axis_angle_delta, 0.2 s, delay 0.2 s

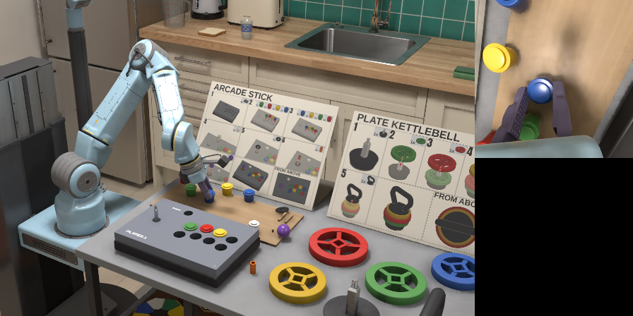R 466 95 40, 36 20 -91, 48 -88 0, 33. Camera 1314 -1195 912, -45 77 -44, 86 51 1

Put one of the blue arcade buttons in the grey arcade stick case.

position: 0.1 -0.2 1.5; rotation: -0.06 -0.84 0.53 0.1; gripper: 2.4
